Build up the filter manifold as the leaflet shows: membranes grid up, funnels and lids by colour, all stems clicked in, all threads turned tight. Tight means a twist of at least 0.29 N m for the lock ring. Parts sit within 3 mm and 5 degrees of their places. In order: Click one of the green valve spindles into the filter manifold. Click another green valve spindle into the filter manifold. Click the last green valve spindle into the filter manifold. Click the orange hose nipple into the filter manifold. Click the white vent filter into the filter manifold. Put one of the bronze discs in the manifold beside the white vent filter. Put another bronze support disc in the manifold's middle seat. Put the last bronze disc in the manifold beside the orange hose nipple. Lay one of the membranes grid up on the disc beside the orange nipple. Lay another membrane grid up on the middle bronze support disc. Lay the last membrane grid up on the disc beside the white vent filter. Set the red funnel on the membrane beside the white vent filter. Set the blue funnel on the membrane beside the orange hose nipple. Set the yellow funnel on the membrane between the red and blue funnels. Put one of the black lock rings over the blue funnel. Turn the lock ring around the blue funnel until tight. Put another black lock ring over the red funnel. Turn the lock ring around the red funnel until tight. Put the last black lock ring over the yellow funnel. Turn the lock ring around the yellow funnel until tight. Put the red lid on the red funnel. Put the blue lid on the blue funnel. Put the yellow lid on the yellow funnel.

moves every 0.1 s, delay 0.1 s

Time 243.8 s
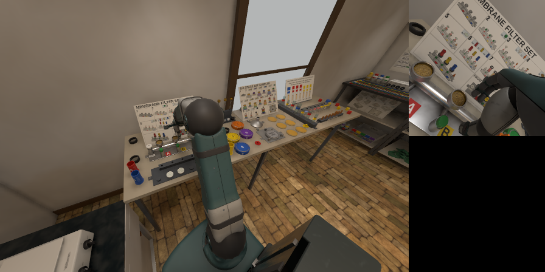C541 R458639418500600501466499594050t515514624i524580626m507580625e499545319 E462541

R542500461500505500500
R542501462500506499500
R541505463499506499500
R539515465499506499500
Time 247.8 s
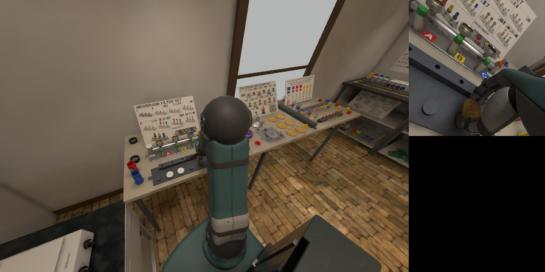C541 R491660388500600500483500599033t515522624i524570626m507570625e509538308 E462541

R486472539
R485475541500499500500
R485476542500499500500
R484479543500498500500
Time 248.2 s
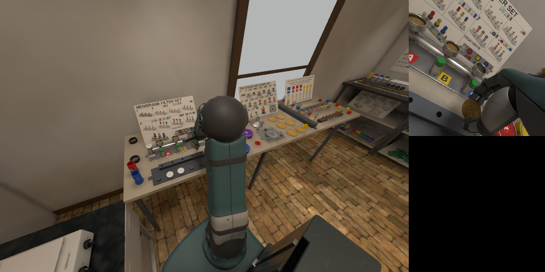C541 R485649405500600500481500598033t515522624i524570626m507570625e508539310 E462541

R484484544
R483491545501499500500
R483496546501499500500
R484503544501499500500
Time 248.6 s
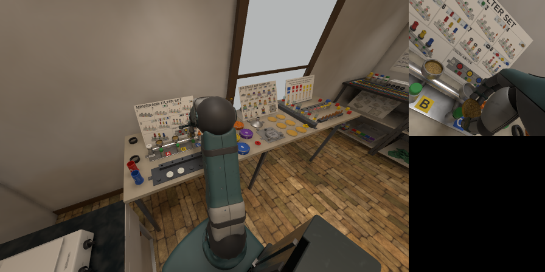C541 R479643424500600499479501598033t515522624i524570626m507570625e505545321 E462541

R486510540
R491518525
R496522509
R499514501
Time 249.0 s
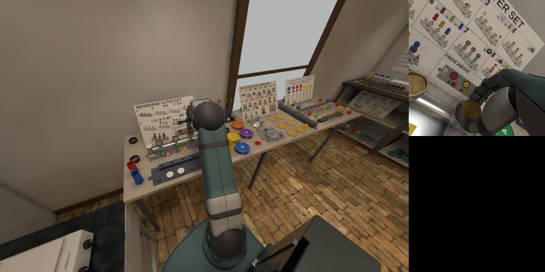C541 R474648438500600499478501598033t515522624i524570626m507570625e501554334 E462541

R500505499501500500500
hold
R500500500
hold
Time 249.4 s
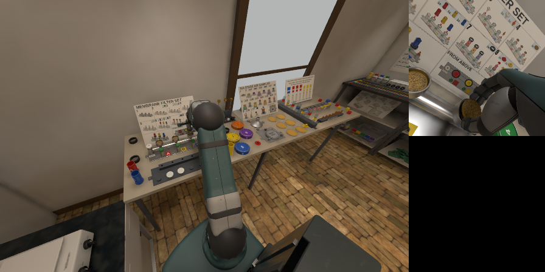C541 R474651438500600500478500598033t515522624i524570626m507570625e501555335 E462541

R500501501501500500500
R500502501502500500500t500511498m500495499
R500503500
R500503500t500508499i500495499m500496499
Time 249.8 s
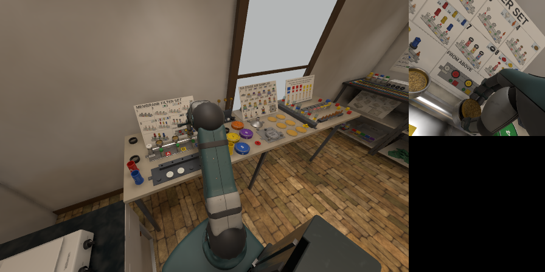C541 R474651438500600502478498597033t515522624i524570626m507570625e501556335 E462541

Rt500503500i500498500m500499500
Rt500499500i500501500m500501500
Rt501497500i500504500m500504500
Rt501496500i500505500m500505500
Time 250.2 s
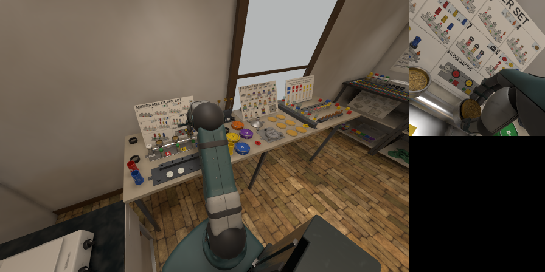C541 R474652438500600502478498597036t515520625i524570626m507571625e501556336 E462541

hold
Rt500499500i500503500
Rm500501500
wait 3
R501487498499500500500
